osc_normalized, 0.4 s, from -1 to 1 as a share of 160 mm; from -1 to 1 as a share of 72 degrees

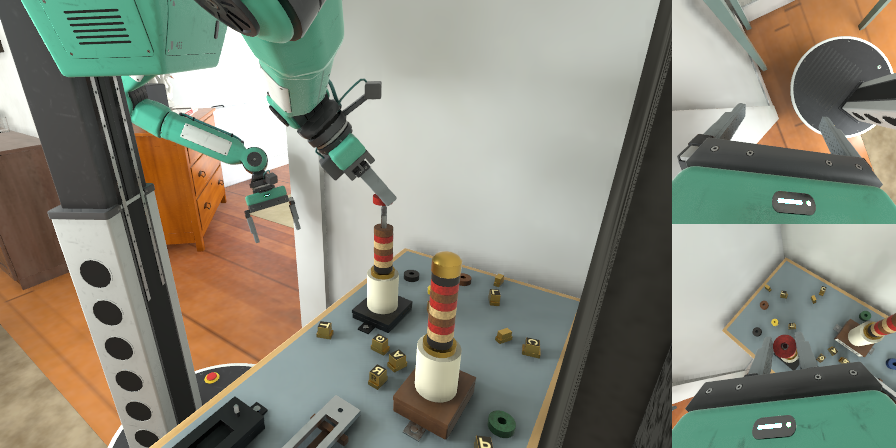R 459 -104 1026, 62 16 -77, 26 -97 1, 33. L 166 264 777, 29 -28 -92, -88 -46 -14, 110. Base. Camera 451 -747 1254, -11 91 -40, 99 10 -3

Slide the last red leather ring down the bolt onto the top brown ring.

[0.014, 0.006, -0.043, 0.000, 0.000, 0.000, 0.58, 0.000, 0.000, 0.000, 0.000, 0.000, 0.000, -1.00, 0.000, 0.000, 0.000]
